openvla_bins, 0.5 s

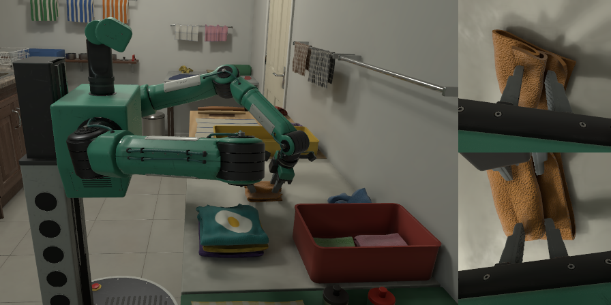R 79 116 1335, 33 64 69, 8 71 -70, 28. L 161 116 1348, -22 70 68, 8 70 -71, 30. Base. Camera 610, 3 -94 -34

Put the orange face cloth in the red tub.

130 135 111 73 128 121 64 130 138 110 73 128 122 70 128 128 128
